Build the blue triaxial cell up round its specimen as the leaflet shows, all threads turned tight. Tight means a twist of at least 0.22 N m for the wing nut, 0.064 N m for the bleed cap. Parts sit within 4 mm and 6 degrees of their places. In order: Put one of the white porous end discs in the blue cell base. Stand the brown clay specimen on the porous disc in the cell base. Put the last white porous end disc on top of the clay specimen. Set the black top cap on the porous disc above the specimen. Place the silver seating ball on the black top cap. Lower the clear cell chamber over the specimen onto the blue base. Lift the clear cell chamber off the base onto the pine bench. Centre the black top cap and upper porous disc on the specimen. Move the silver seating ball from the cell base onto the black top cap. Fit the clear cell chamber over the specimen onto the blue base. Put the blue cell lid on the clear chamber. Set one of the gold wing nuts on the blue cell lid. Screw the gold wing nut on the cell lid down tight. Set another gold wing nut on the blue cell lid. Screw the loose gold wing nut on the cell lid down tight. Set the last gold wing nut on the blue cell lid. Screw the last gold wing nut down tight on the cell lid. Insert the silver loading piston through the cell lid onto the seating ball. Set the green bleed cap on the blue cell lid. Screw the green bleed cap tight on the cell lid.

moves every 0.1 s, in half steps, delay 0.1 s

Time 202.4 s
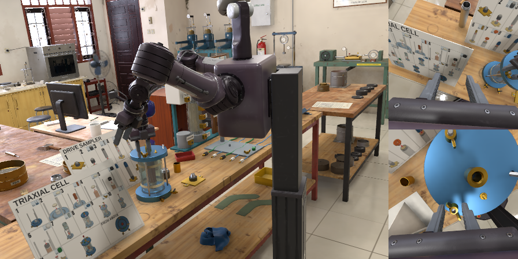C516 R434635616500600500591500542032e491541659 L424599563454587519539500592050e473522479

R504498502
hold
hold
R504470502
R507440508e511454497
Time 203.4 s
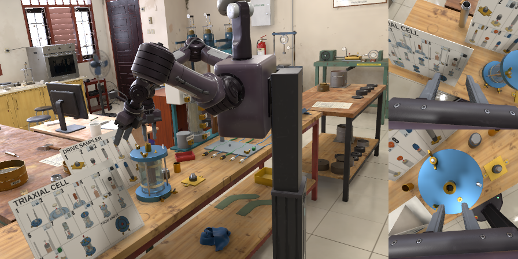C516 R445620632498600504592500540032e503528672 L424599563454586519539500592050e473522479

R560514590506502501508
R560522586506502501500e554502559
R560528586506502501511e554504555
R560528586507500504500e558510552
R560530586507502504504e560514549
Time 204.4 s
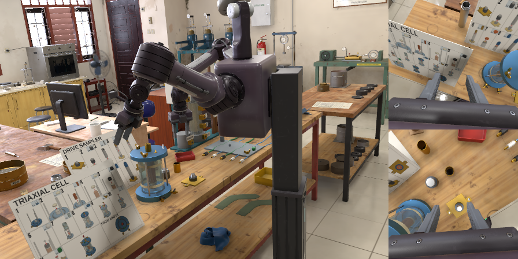C516 R477635680493599516593500537052e539534702 L424599563454587519539500592050e473522479

R562532582506502501500e582556534
R565534581508502502500e590560527
R567532578508502502503e593556517
R570530573508502502500e596556507
R574530568507502504500e599554498
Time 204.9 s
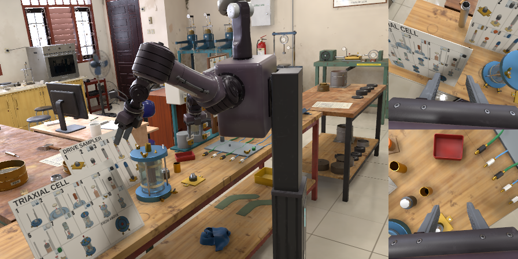C516 R494644702492597522594500535052e565550708 L424599563454587519539500592050e473522479

R579530564507502504500e603546486
R582530559508502502500
R586530554506502501500
R588530551508502502500e592524462
R591530546508502502500
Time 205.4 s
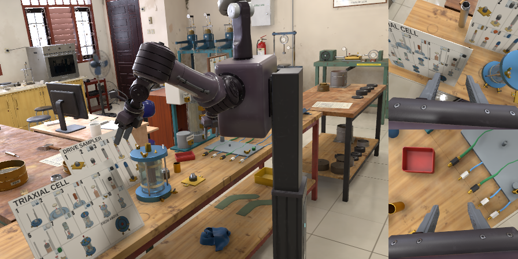C516 R517653719490596528594500534055e594561700 L424598563454587519539500592050e473522479

R594530540508502502500
R593530538507502504500
R594530536507502504500e570508438
R594530536507500504500e558502441
R593532535506500501500e549500449
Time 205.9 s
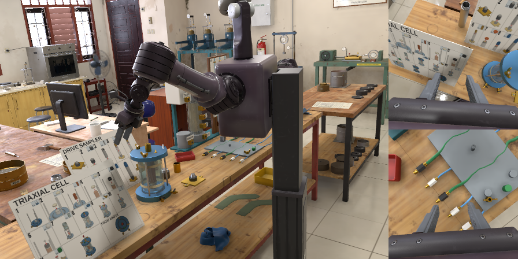C516 R543662730488593534595500532055e615563684 L424599563454587519539500592050e473522479

R591538534506502501500
R583542532507502504500
R568540526
R548532517504500500500e504504493
R524518506
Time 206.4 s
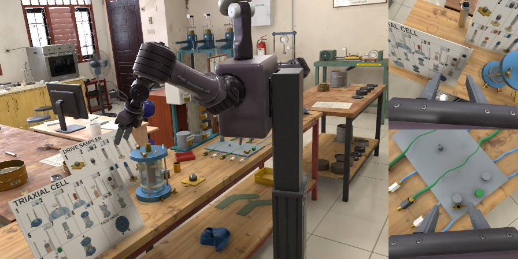C516 R563673739487592538595500532055e621562677 L424598563454587519539500592050e472522480

hold
hold
hold
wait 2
R499498497
R497498496
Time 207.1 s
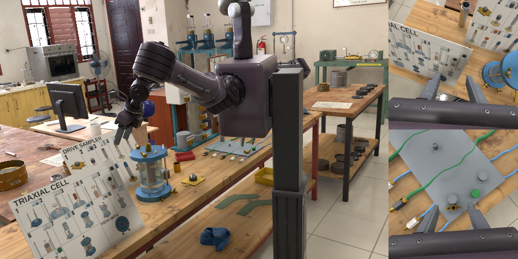C516 R564674739488591539595500531055e621562677 L424599563454587519539500592050e472522480

hold
hold
hold
R502516496
R502534496
R501538498e487516516
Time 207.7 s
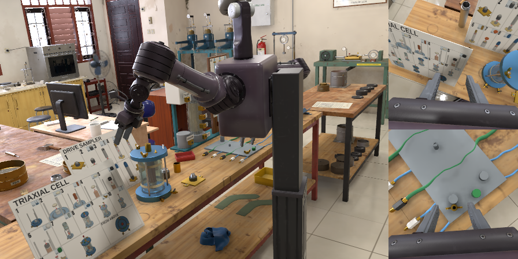C516 R564677738488591539595500531055e619563679 L424599563454587519539500592050e472522480

R501536498
R501528498
R501518498
R502508496
hold
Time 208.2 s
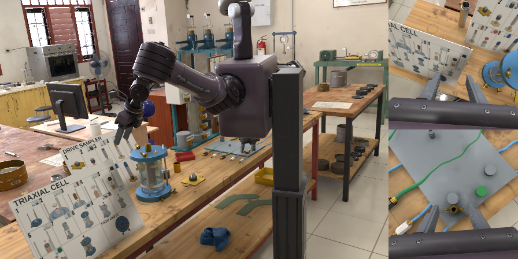C516 R564685739488591539595500531055e616566682 L424598563454587519539500592050e473522479

R502498496
R502498496499500502460
R501498498499500502460
R501498498500500500460
hold
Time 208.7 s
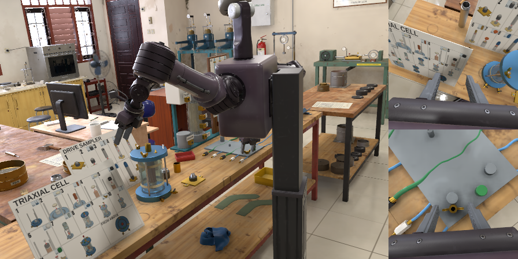C516 R564685738487591538595500531043e616566682 L424599563454587519539500592050e473522480

R501498498500498500460
R501498498502498501490
R501498498502500501490
R501498498500502500490
hold
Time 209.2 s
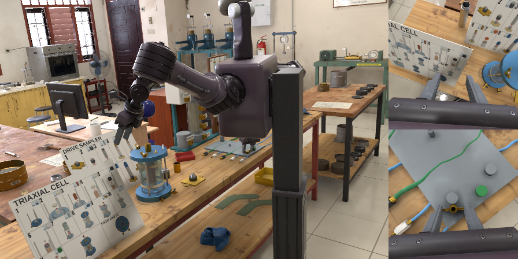C516 R564685738487591539595500532041e616566682 L424599563454587519539500592050e473522480

hold
hold
hold
R496470495500498500500
R489438492500496500500e523482474
R470422484500492500500e522484473
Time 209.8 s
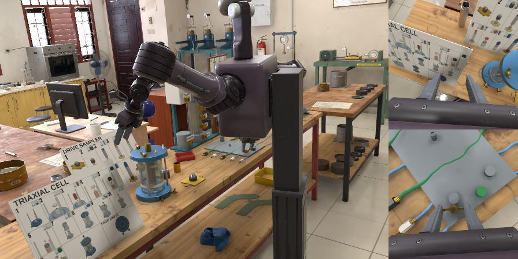C516 R562676737486591538594500534041e619563679 L424598563454587519539501592050e472522480

R446420477500488500500e511484488
R425430470500482500500e497488505
R412444465500478500500e486498517
R404454463500478500500e474502531
R402460462500478500500e469504540
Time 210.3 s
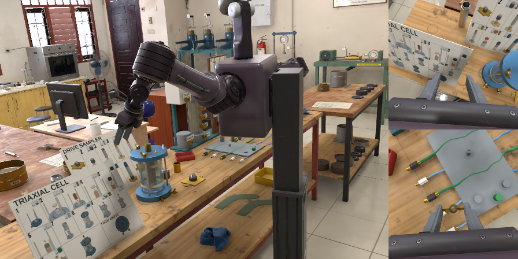C516 R542661730480591535587500548041e618561681 L424599563454587519539500592050e472522480

R403462460500478500500
R407464458500476500500
R404464454500476500500
R405462452500476500500
R408464447500476500500
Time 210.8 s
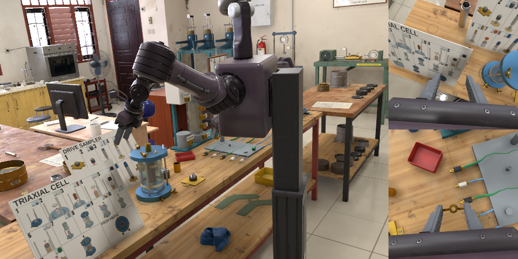C516 R515651718473591530574500567041e604561694 L424599563454587519539500592050e472522480

R411464442499476502500
R416462438499476502500
R420464433500478500500
R423464428500478500500
R426464423500476500500
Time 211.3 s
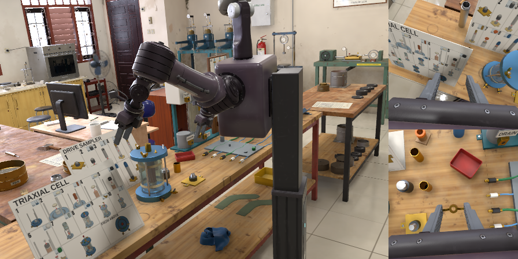C516 R492642701467591523558500582041e584558705 L424599563454587519539500592050e473522479

R433464418500476500500e408478522
R437462415500476500500
R441462413500476500500
R448466408500476500500
R448464408499476502500
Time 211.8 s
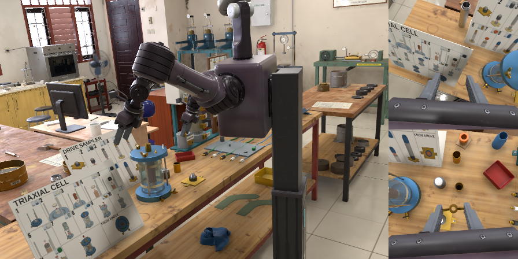C516 R474632678463591515538500593041e559552708 L424599563454587519539500592050e473522479

R448464408499478502500e402468487
R447464409500478500500
R447464409500476500500
R449472406500476500500
R452482409499476502500
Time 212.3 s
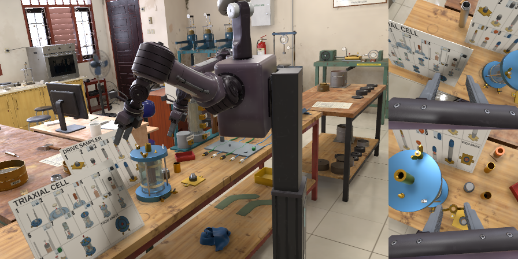C516 R459623652460592507516500599041e533544702 L424599563454587519539500592050e473522479

R462502429499480502500e435494469
R476518453500488500500e453500477
R488514475500494500500
hold
hold
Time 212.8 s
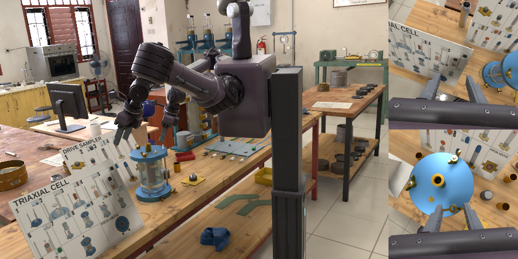C516 R452625640460592502506500600041e522543697 L424599563454587519539500592050e473522479

hold
hold
hold
R504500502
hold
hold
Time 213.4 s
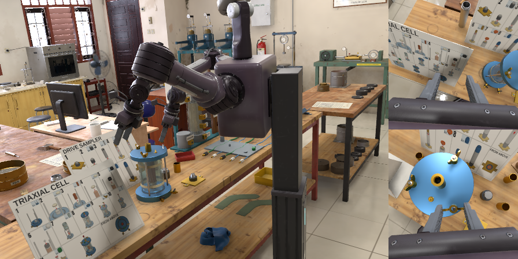C516 R453625641460591502506500600041e522544697 L424599563454587519539500592050e473522479

hold
R504502502
R503506499
R503508499
R503510499499500502500
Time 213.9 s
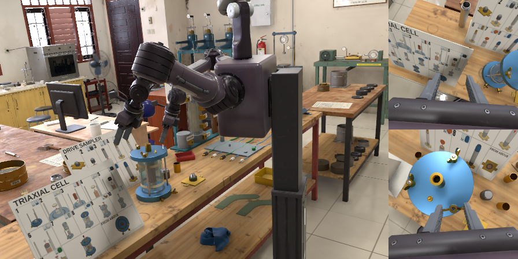C516 R453627641460591502506500600041e522544697 L424599563454587519539500592050e473522479

R503510499
R503510499
R502510501
R502510501
R502512501
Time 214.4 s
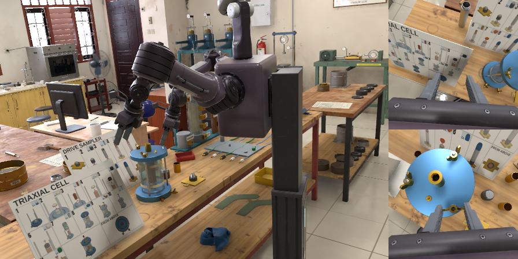C516 R453630641459591502506500600041e522546697 L424599563454587519539500592050e473522479

R502510501
R502510501500504500500
R502506501500518500500
R500500500500532500500
R500500500500536500500
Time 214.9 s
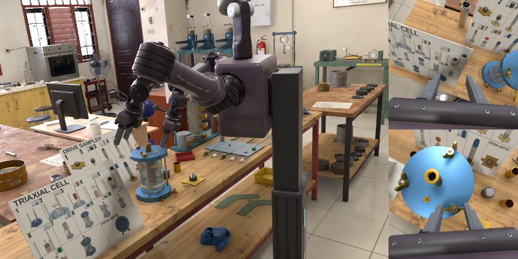C516 R453632641460591507518501598041e519547695 L424599563454587519539500592050e473522479

R500500500500538500500e466490475
R500500500500538500500e462472465
R500500500500534500514e466464463
R500500500500522500500
hold
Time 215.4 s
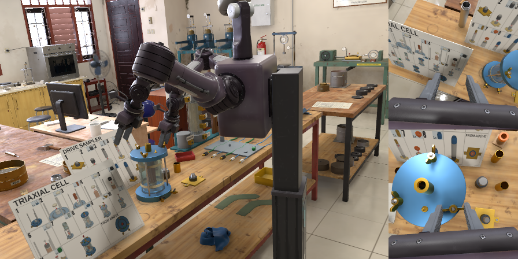C516 R453632641464592519547500588041e511541688 L424599563454587519539500592050e473522479

hold
hold
hold
hold
hold
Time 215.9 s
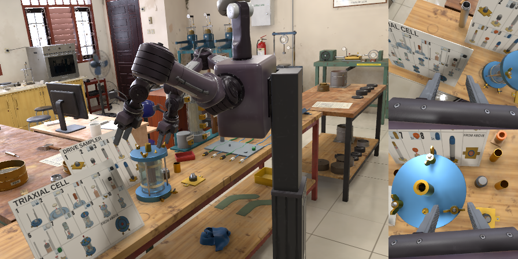C516 R453632641464592519547500588055e510541688 L424599563454587519539500592050e473522479

hold
hold
R504500502498500499500
R504502502493500487500e500486496
R504504502487500474500e498480492
R503502499483500468500
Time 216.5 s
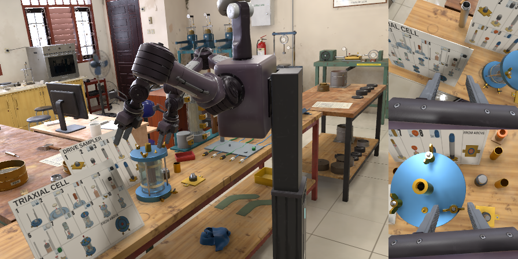C516 R453632641471594516547500588055e511539687 L424599563454587519539500592050e473522479

R504504500483500468500e492500493
R504504500483500468500e485494482
R501502503484500471500e484488480
R484498509489500483500
R472498521496500495494
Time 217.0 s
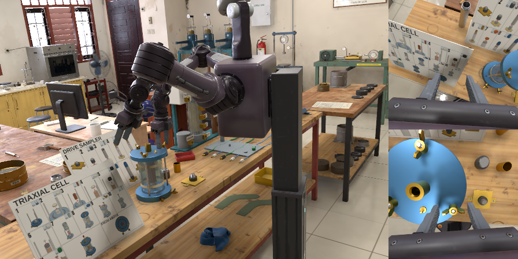C516 R452633641499600501548500588055e507537683 L424599563454587519539500592050e473522479

R489500540
R514498553500498500500
R528498545500494500500
R530498528500490500500
R533500511500486500500
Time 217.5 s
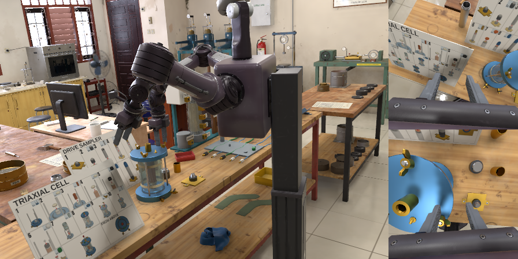C516 R453633652500600500544500590049e513537688 L424599563454587519539500592050e473522479

R537500500500486500500e518492512
R535500490502486501500e512490507
R534500480500486500500
R524498472500486500500
R510498469500486500500
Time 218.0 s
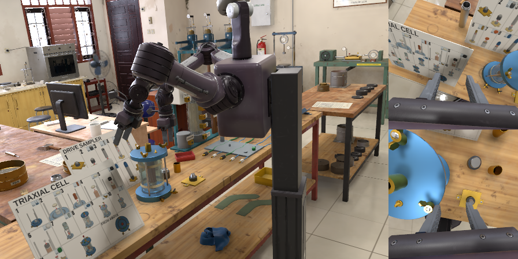C516 R461634650500600500533500595048e516535690 L424599563454587519539500592050e473522479

R494498469500486500500
R481500472498486499500
R469500478498486499500
R461500488500486500500
R458498502500486500500
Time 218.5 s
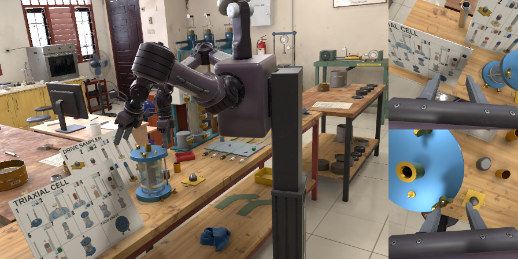C516 R457634643500600500520500598048e510535685 L424599563454587519539500592050e473522479

R458498514500488500500
R469500524499488502500
R481500531499486502500
R497498535499486502500
R511498534502488501500
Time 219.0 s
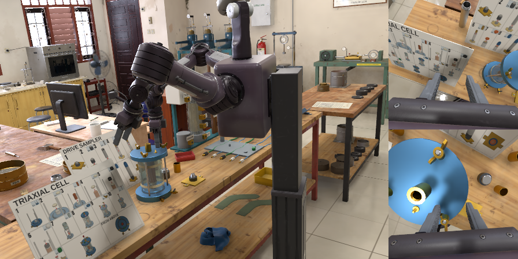C516 R448634648500600500506500600049e508535683 L423599563454587519539500592050e473522479

R524498527502488501500
R533500518500488500500
R541500509500492500500e521492516
R545500497e518492512
R539498483
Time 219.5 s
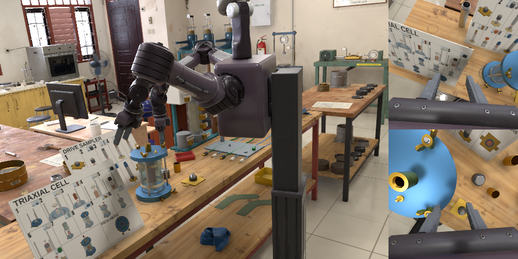C516 R456634652500600500497500600049e514533688 L423599563454587519539500592050e473522479

R529498472
R512498466
R497500464
R482500467
R470500476
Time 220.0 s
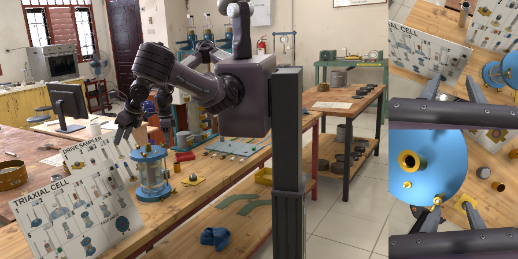C516 R458634646500600501497499600048e511533686 L424599563454587519539500592050e473522479

R461498488
R456498501
R462498516
R474500527
R492500535
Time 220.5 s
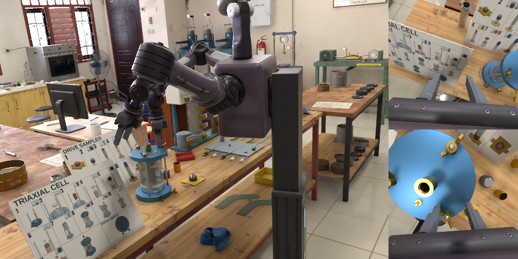C516 R448634645500600500497500600049e506535681 L423599563454587519539500592050e473522479

R509498537
R524498531
R535500524
R543500512
R546498500e523492517
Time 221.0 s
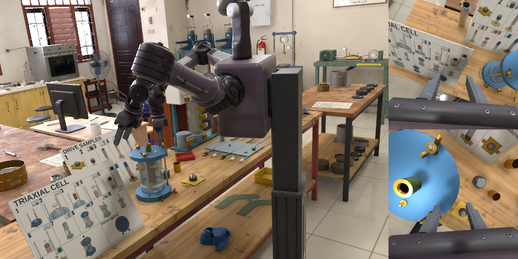C516 R453634653500600500497500600049e512534687 L424599563454587519539500592050e473522479

R542498486
R532500474
R516500467
R500500466
R486500467
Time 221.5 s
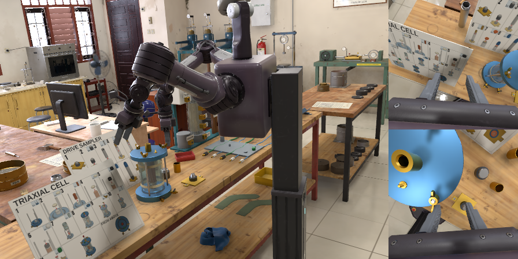C516 R459634648500600501498499600048e513533687 L424599563454587519539500592050e473522479

R472498473
R460498485
R456498496
R461498513
R473500524
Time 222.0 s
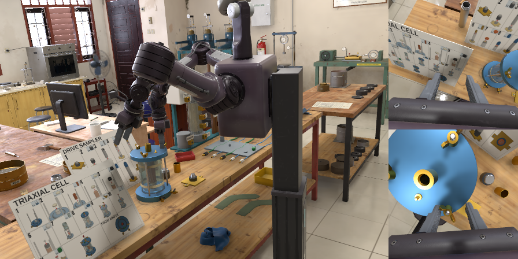C516 R450634644500600500497500600049e507535681 L424599563454587519539500592050e473522479

R489500533
R505500537
R520498534
R533498527
R541500516e525492521
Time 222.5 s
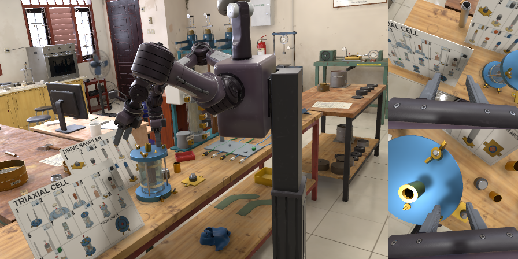C516 R449634651500600500497500600049e511534685 L424599563454587519539500592050e473522479

R546500503
R545500488
R535498478
R519498469
R503498465
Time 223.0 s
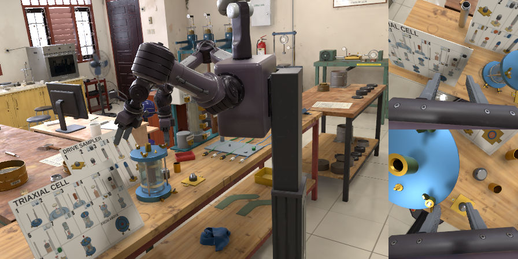C516 R459634650500600500497500600048e514533688 L424599563454587519539500592050e473522479

R487500465
R473500469
R464500482
R457498495
R458498509
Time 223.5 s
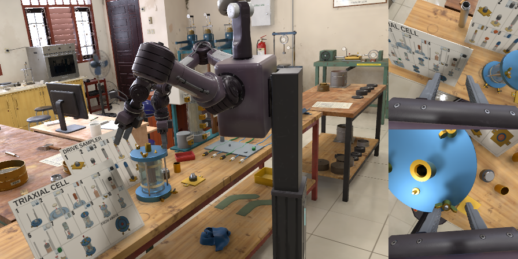C516 R453634644500600500497500600049e508534682 L424599563454586519539500592050e473522479

R469498519
R487500516
R503500504500500500495
R528500483
R544500465
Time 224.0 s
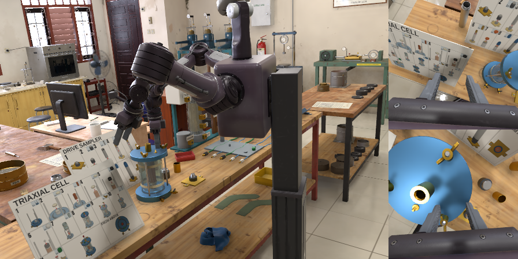C516 R448635645500600500497500600049e507535681 L424599563454587519539500592050e473522479

R533498473
hold
hold
R502500501500500500460
R504500502499500502460e499496497
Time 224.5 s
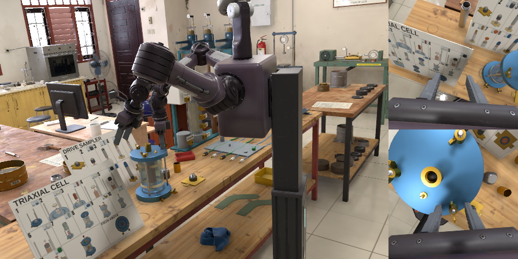C516 R453634641500600500497500600037e507535682 L424599563454587519539500592050e473522479

R504500500499500502470
R504498502500500500500
hold
hold
hold
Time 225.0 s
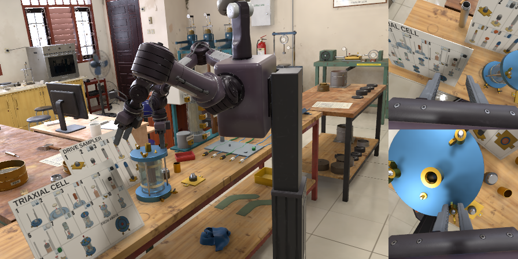C516 R453635641500600500497500600017e507534682 L424599563454587519539500592050e473522479

hold
R505498503
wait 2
R505498503500532500500
R505498503500564500500
R506498501500576500500
R506498501500576500500
R506498501498578499500
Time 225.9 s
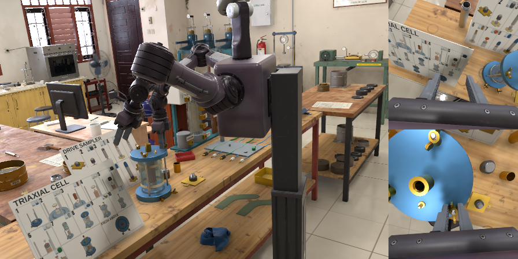C516 R453635641499600500541500591017e508538684 L424599563454587519539500592050e473522479

R504498500498578499500e497512501
R504498500500576500500e498502499
R504498500500576500500e497496496
R503498499500576500500
R504498497500576500500e496506498
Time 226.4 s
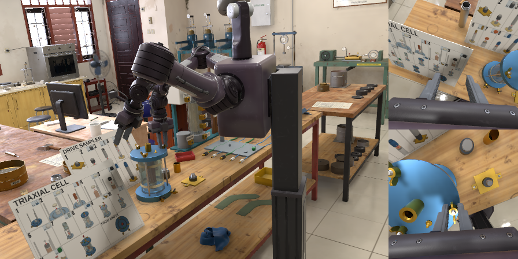C516 R453635641500600500592500540017e508539685 L424599563454587519539500592050e473522479

R503498499500574500500e497492494
R501498498498574499500
R501498498500576500500
R501498498499576502500e497496496
R501498498499576502500
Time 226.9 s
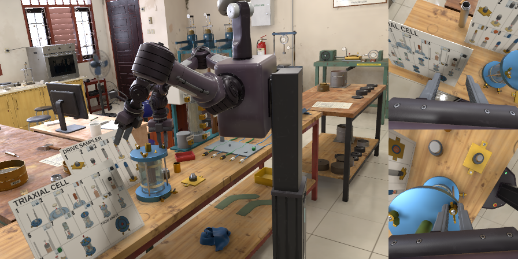C516 R454635641500600501595500470017e508539684 L424599563454587519539500592050e473522479

R500498500499576502500
R500498500500578500500e497498496
R500498500500578500500e497490494
R499498502499578502500
R499498502499578502500e499510502
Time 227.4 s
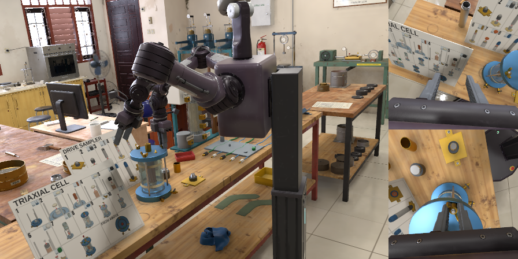C516 R454635641500600500552500415017e508540685 L424599563454587519539500592050e473522479

R501500503502580501500e497498496
R501500503502576501500e497496496
R501498503502550501500
hold
R502500501500490500500
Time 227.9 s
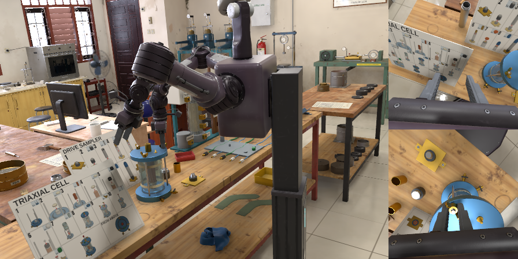C516 R454635641500600500501500400017e508539684 L424599563454587519539500592050e473522479

hold
hold
hold
hold
R502500501500524500500
R502500501500542500500
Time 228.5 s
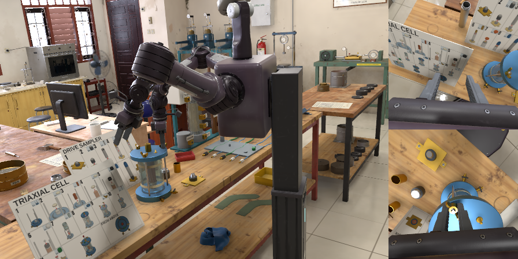C516 R454635641500600500504500400017e508539684 L424599563454587519539500592050e473522479

R502500501500536500500
hold
hold
R502500501500510500515
hold
hold
